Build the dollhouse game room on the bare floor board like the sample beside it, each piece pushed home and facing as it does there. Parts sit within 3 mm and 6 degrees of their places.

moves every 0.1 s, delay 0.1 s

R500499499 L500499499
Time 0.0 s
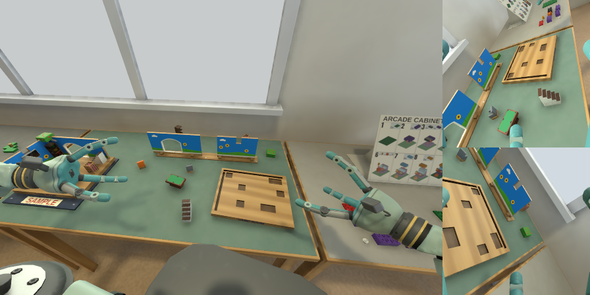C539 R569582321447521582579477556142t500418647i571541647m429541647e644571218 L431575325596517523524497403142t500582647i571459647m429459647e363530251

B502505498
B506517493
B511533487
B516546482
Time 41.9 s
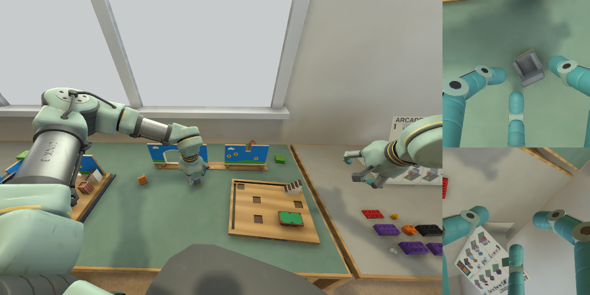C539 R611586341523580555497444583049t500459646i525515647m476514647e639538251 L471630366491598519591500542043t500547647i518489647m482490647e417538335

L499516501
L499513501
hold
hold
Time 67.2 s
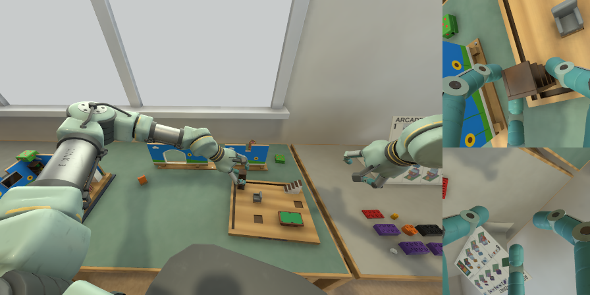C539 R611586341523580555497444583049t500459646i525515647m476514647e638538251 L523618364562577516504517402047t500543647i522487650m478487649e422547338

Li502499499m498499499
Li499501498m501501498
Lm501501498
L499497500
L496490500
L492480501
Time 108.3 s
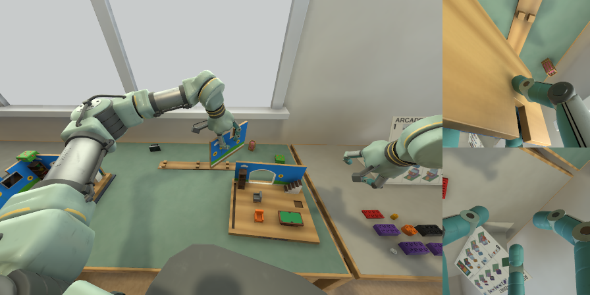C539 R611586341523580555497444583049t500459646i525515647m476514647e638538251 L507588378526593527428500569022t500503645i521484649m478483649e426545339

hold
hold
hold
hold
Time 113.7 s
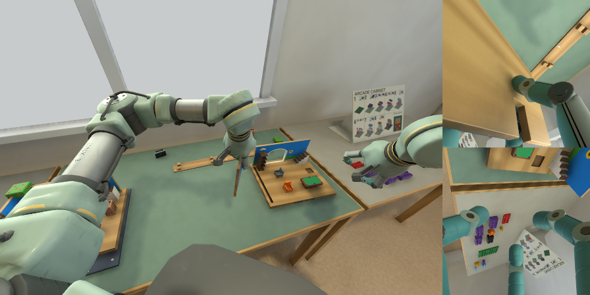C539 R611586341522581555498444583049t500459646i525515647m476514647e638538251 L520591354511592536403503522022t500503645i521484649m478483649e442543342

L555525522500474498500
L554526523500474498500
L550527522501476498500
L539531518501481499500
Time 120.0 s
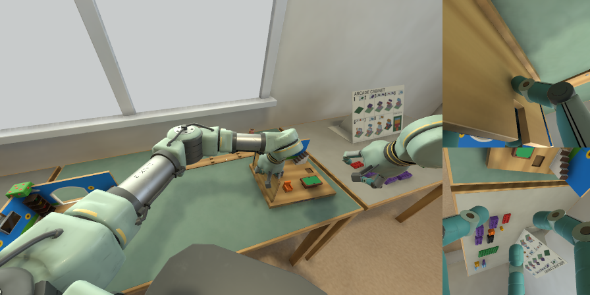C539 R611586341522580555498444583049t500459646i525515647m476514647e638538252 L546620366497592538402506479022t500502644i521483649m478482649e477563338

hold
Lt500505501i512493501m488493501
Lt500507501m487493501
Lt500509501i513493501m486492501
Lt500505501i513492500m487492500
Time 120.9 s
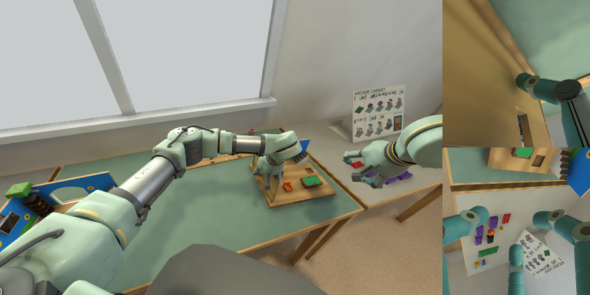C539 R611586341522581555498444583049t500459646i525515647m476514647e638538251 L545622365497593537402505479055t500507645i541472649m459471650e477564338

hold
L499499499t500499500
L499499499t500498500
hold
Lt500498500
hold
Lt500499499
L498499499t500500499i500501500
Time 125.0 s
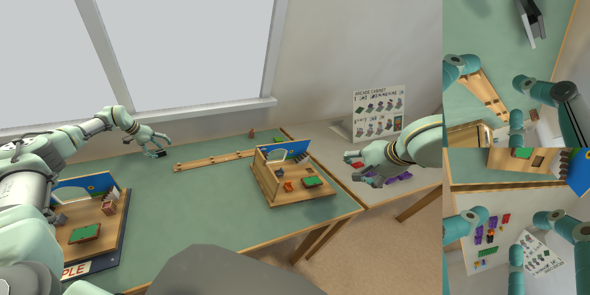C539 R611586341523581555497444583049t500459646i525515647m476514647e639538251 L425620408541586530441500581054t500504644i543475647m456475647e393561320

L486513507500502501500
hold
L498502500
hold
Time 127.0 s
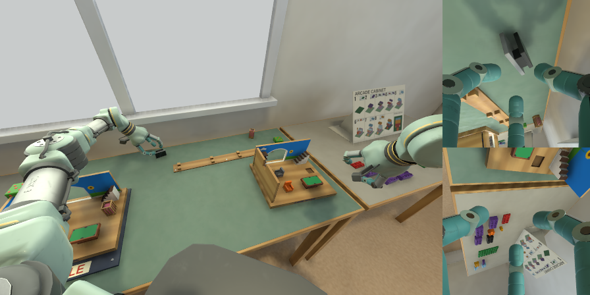C539 R611586341523581555497444583049t500459646i525515647m476514647e639538251 L418625412542587527445501583041t500533647i522487647m478487647e400563326

hold
hold
L501501499500503500500
L502505499500505500500
L504512500501506500500
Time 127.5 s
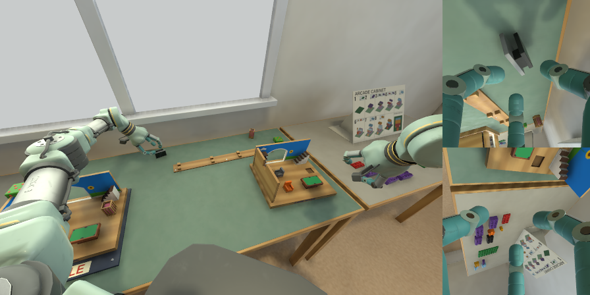C539 R611586341523581555497444583049t500459646i525515647m476514647e639538251 L418625412542587527445500584040t500537647i520489647m480488647e401563326

L506518501501505500500
L507521501
L507521501
L507518501
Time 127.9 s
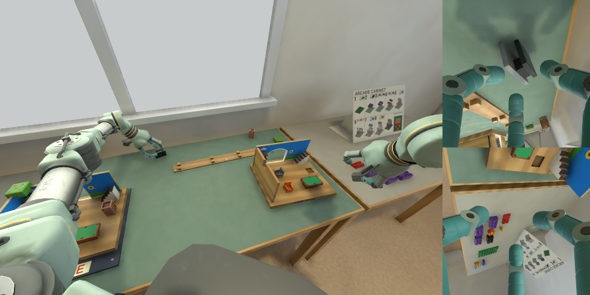C539 R611586341523581555497444583049t500459646i525515647m476514647e639538251 L419631413544586525450500587040t500537647i520489647m480488647e406566329

L505513500
L504508499
hold
hold
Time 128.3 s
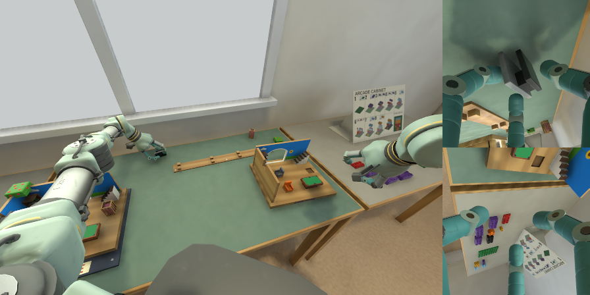C539 R611586341523581555497444583049t500459646i525515647m476514647e639538251 L420636414544586525450500587040t500537647i520489647m480488647e413569332

hold
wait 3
Lt500495501i497502500m503502500
hold
Lt500495501
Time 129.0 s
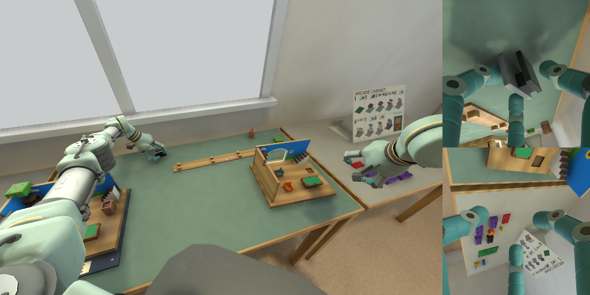C539 R611586341523581555497444583049t500459646i525515647m476514647e639538251 L421636414543586525450500587036t500535647i519489647m481489647e414570332

Lt500493500i497502501m503502501
Lt500493499i497502500m503502500
Lt500492499i497502500m503502500
Lt500492499i497502500m503502500
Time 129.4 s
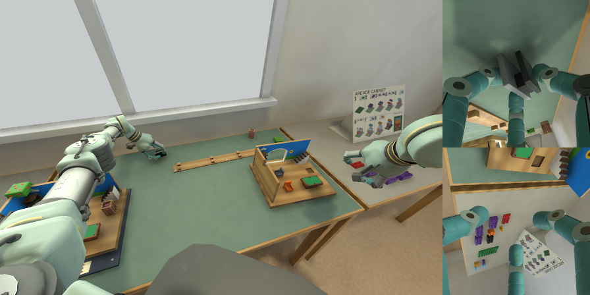C539 R611586341523581555497444583049t500459646i525515647m476514647e639538251 L421636414543586525450500587026t500527647i516491647m484491647e414570332

Lt500493499i497502500m503502500
Lt500492498i497502500
Lt500490497i498503500m502503500
Lt500489496i498504500m502504500
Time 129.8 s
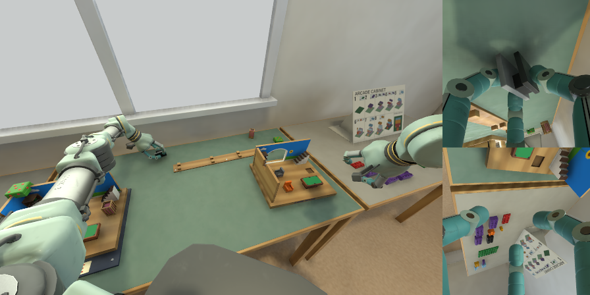C539 R611586341523581555497444583049t500459646i525515647m476514647e639538251 L421636414543586525450500587024t500524648i514490648m485490648e414570332

Lt500488495i499506500
Lt500487494i499508499
hold
L501498497
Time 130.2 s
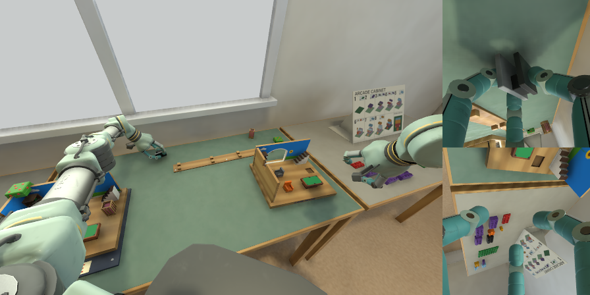C539 R611586341522581555497444583049t500459646i525515647m476514647e639538251 L421636414544586525450500587023t500522647i515490650m485488650e413570332

L501492497t500499500
L501485497t500498500
L501477497t500496500
L501473497t500491498
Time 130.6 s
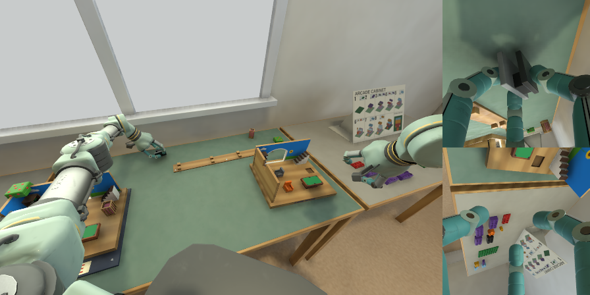C539 R611586341522581555497444583049t500459646i525515647m476514647e639538251 L421634414543586525450500587024t500525648i515492650m486490649e412569331

L501478497t500488496i497505498
Lt500487495m500504499
hold
hold
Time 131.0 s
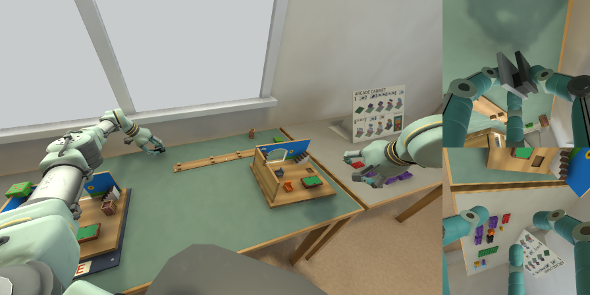C539 R611586341523581555497444583049t500459646i525515647m476514647e639538251 L421628414543586525450500587023t500524648i515491650m486489649e408565330

hold
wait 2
L501497497
L501497496
hold
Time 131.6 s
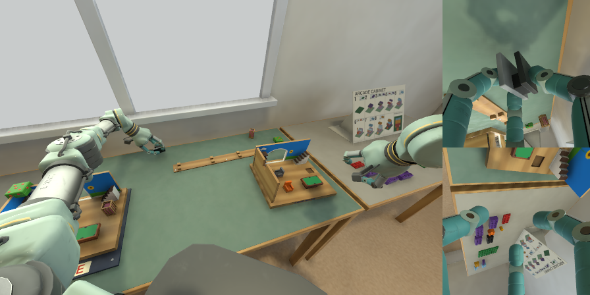C539 R611586341523581555497444583049t500459646i525515647m476514647e639538251 L421628414544586525450500587023t500523648i515491650m486489649e407565330

hold
hold
hold
L508490495500497500500
L517482492499493500500
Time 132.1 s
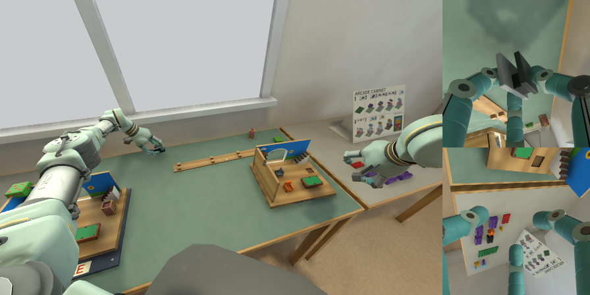C539 R611586341523581555497444583049t500459646i525515647m476514647e639538251 L421628413543586525450500587023t500523648i515491650m486489649e406565329

L531477487499489500500
L543476482499486499500
L555478478499484499500
L563479475499482498500
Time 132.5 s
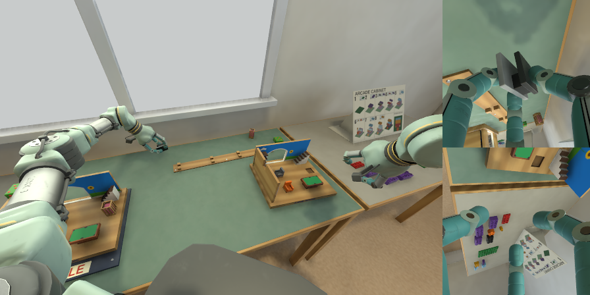C539 R611586341523581555497444583049t500459646i525515647m476514647e639538251 L428623411541587528442501582023t500523648i515491650m486489649e398562324

L569479474499481498500
L570480473499481498500
L571480473499480498500
L571480473499480498500
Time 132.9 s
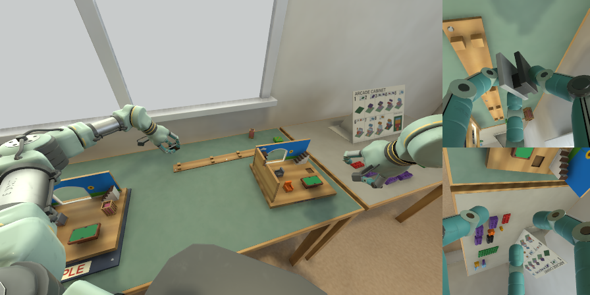C539 R611586341523581555497444583049t500459646i525515647m476514647e639538251 L447617404536587535428502569023t500523648i515491650m486489649e393559321

L571481473499480498500e524490519
L571481473499480498500
L570482473499480498500
L570482473499480498500
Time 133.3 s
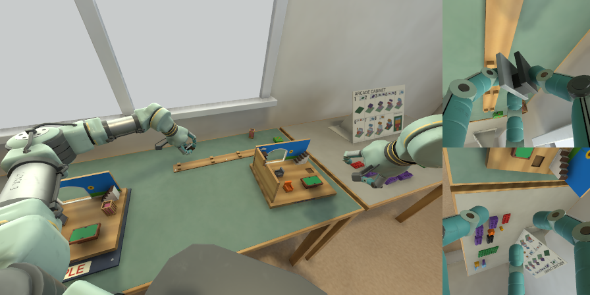C539 R611586341523581555497444583049t500459646i525515647m476514647e639538251 L468612396529587541415504553023t500523648i515491650m486489649e398556325

L570482474500480498500
L570482474500480498500
L570482474500480498500
L570482474500480498500e570485525
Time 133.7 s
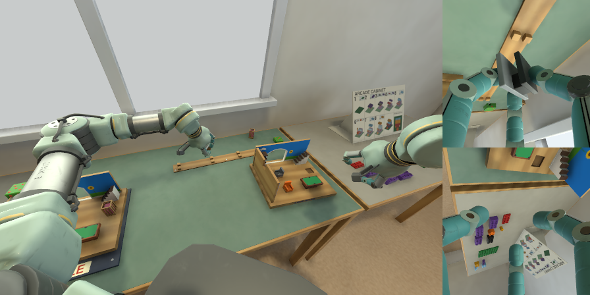C539 R611586341523581555497444583049t500459646i525515647m476514647e639538251 L489607389521586545406505534023t500523648i515491650m486489649e412554333

L570483474500480498500
L570483473500480498500
L570483473500480499500
L570483474500480499500
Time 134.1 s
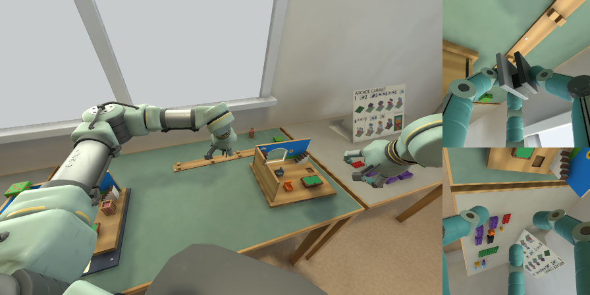C539 R611586341522581555498444583049t500459646i525515647m476514647e638537251 L511601381513586549401507514023t500523648i515491650m486489649e433548340

L568484474500480499500
L566486475500481498500
L560488477500484498500
L553490480501487498500
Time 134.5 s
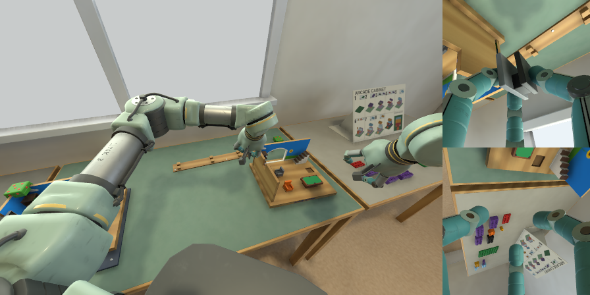C539 R611585341522581555498444583049t500459646i525515647m476514647e638537251 L531597373503586550401508492023t500523648i515491650m486489649e459543342

L541497483501491499500
L531504487
L519507492
hold
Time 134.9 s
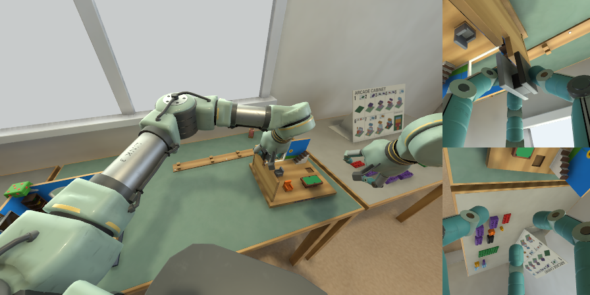C539 R611585341522581555498444583049t500459646i525515647m476514647e638537251 L546595368498586551402510480023t500523648i515491650m486489649e476542338

hold
hold
hold
hold
hold
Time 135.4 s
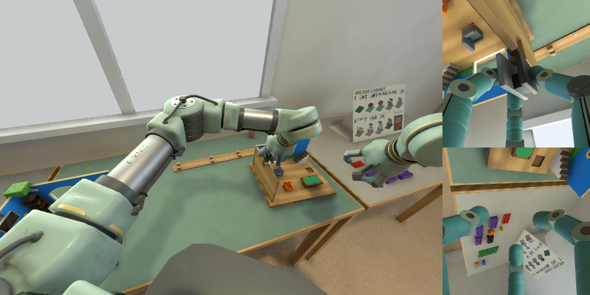C539 R611585341522581555497444583049t500459646i525515647m476514647e638537251 L549597367498586551402510480023t500523648i515491650m486489649e479543337

L498499499
L497499500
L496499501
hold
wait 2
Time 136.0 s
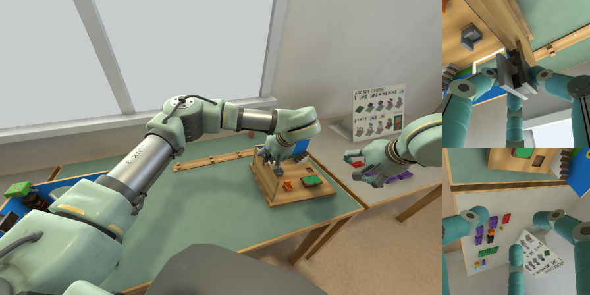C539 R611585341522581555498444583049t500459646i525515647m476514647e638537251 L548597368498586551402510480023t500523648i515491650m486489649e479543338

L499499499
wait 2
L498501499
L496503498
L496505498499500501500
L497505498
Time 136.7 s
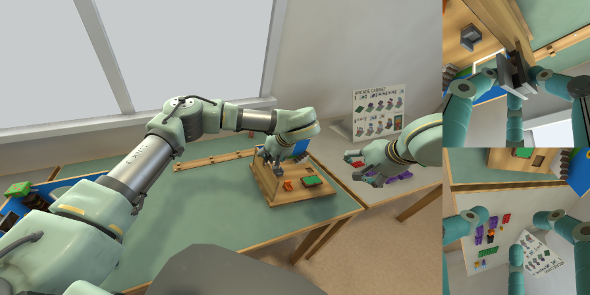C539 R611585341522581555498444583049t500459646i525515647m476514647e638537251 L548598367498586551402510480023t500523648i515491650m486489649e479543338

L498505499
L499505499500500500500
L499506499
L499507499
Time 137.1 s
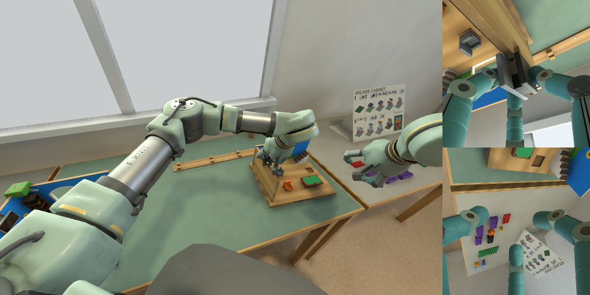C539 R611585341522581555498444583049t500459646i525515647m476514647e638537251 L548600367497586551402508480023t500523648i515491650m486489649e479545338

L499509499
L499510499
L499510499
L499510499
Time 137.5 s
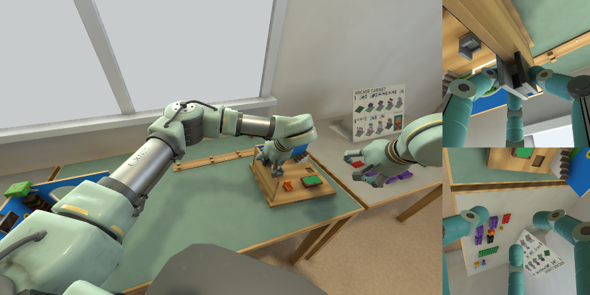C539 R611585341522581555498444583049t500459646i525515647m476514647e638537251 L548602367497586551402509480023t500523648i515491650m486489649e479547338

L499511499
L499515499
L500518499500500501500
L500520499
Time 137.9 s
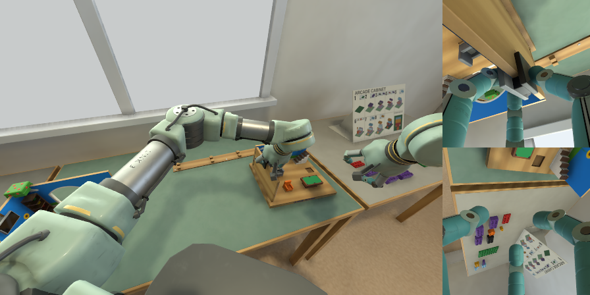C539 R611585341522581555498444583049t500459646i525515647m476514647e638537251 L548606367497586551402509480023t500523648i514490649m485489649e479549338

L501519499
L500517499
L500511499
L499505499
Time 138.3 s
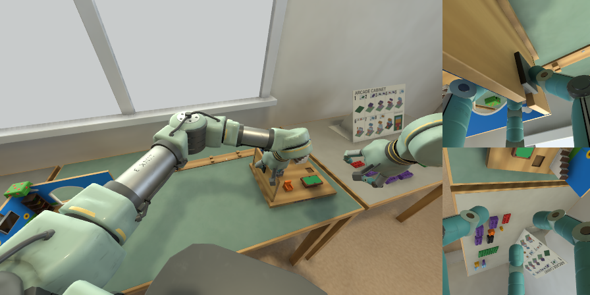C539 R611585341522581555498444583049t500459646i525515647m476514647e638537251 L548613367496586551402508480023t500523648i514490649m485489649e480553338

hold
hold
Lt500505500i504498500m497498500
Lt500504499i503498500
hold
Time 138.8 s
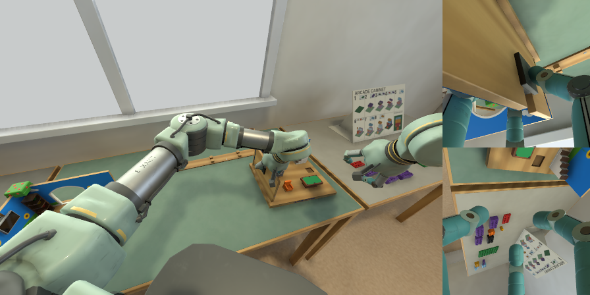C539 R611585341522581555498444583049t500459646i525515647m476514647e638537251 L549614368497586551402508480024t500524648i514490649m485489649e480554338

Lt500504499i503499500m497499500
Lt500506500i504499500m496499500
Lt500507500
Li504499499m496500499
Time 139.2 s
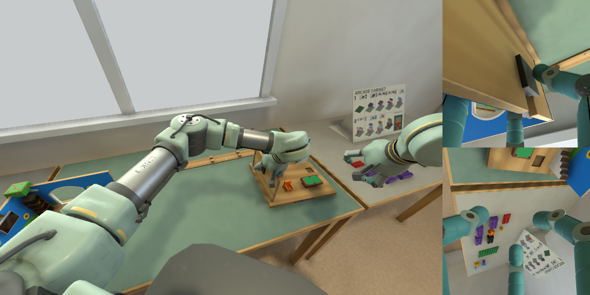C539 R611585341522581555498444583049t500459646i525515647m476514647e638537251 L548614367496586551402508480034t500530647i518488649m481487649e480555337

Li503499499m496499499
Li503499499
Li503498499m497499499
Li503498499m497499499
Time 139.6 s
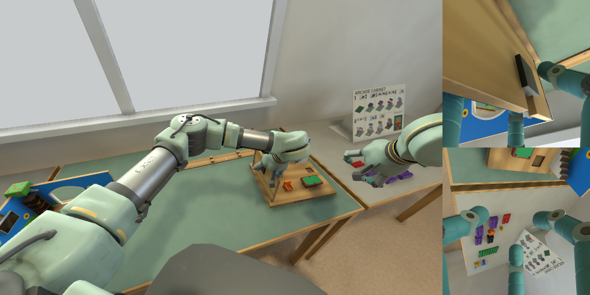C539 R611585341522581555498444583049t500459646i525515647m476514647e638537251 L548614367496586551402508480042t500534647i522487648m477486649e480555338

Li503498499m497499499
Lm498499499
hold
hold
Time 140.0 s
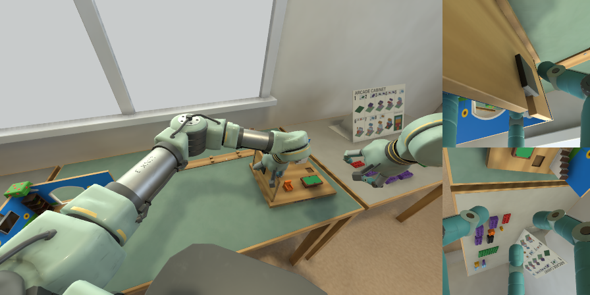C539 R611585341522581555498444583049t500459646i525515647m476514647e638537251 L548614367496586551402508480047t500534647i526485647m474485647e480555338

L499499499
L500498499
L500491496
L501481493
L501468489500502500500
L501457487500504500500
L499448487502511501500
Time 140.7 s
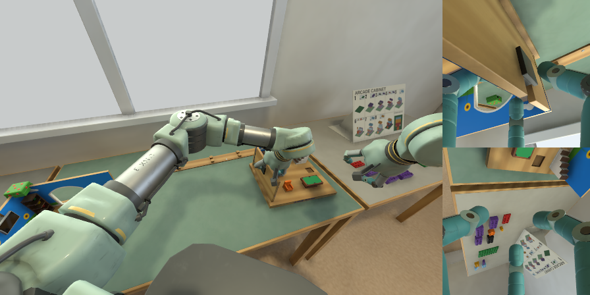C539 R611585341522581555498444583049t500459646i525515647m476514647e638537251 L549609365497586551402508481047t500534647i526485647m474485647e481552337

L493444488503517503500
L479447496504521504500
L464455504504523505500
L451467512504524505500
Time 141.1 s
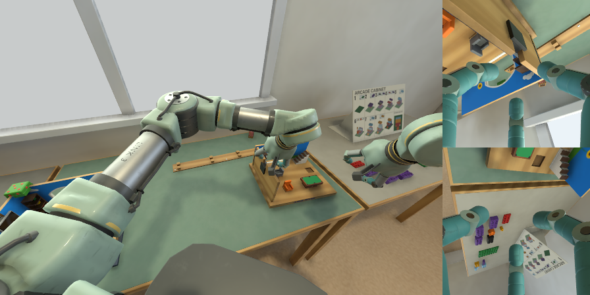C539 R611585341522581555498444583049t500459646i525515647m476514647e638537251 L547593363503585553400505498047t500534647i526485647m474485647e476541338

L443477518504524506500
L439484520505524506500e425492505
L438488521505524507500e425495501
L439491520505523507500e426499497
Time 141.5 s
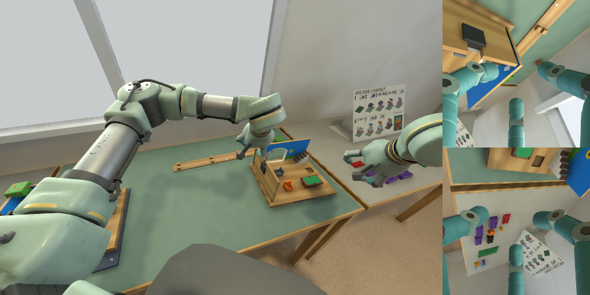C539 R611586341522581555497444583049t500459646i525515647m476514647e638537251 L531586368512582555403499523047t500534647i526485647m474485647e456535341

L441494519504522507500e430502493
L446498516503519507500
L452500513503517506500
L460502509502512504500
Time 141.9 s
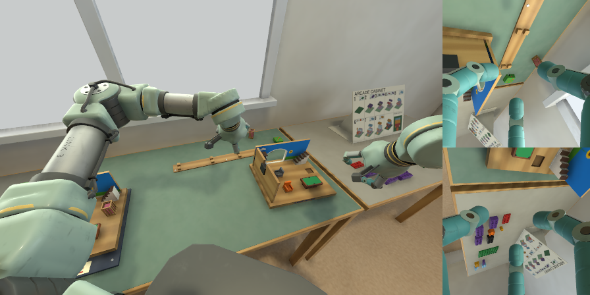C539 R611586341522581555497444583049t500459646i525515647m476514647e638538251 L514585374519581555411491545047t500534647i526485647m474485647e434535339

L468502506501508503500
L478502504
hold
L495500500
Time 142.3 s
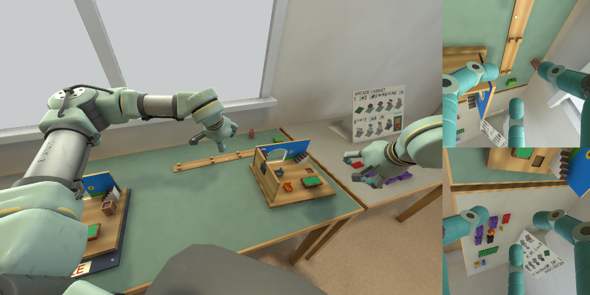C539 R611586341522581555497444583049t500459646i525515647m476514647e639538251 L504586377522581554416487552047t500534647i526485647m474485647e422537336

hold
hold
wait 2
B502496500
B506490500
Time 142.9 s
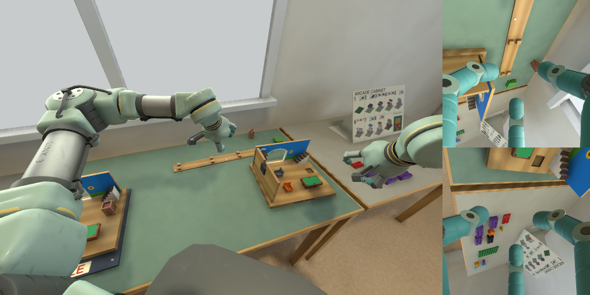C539 R611586341522581555497444583049t500459646i525515647m476514647e638538251 L503586377521581554416487552047t500534647i526485647m474485647e421538336

B512482500
B517475500
B522467500
B526460501
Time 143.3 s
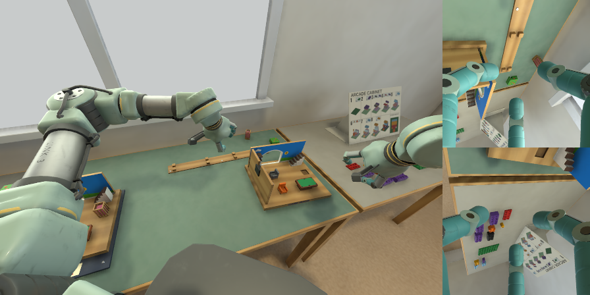C539 R612586341523580555497444583049t500459646i525515647m476514647e638538251 L504586377522581554416487552047t500534647i526485647m474485647e421538336

B531454501
B534449501
B537445500
B538441500
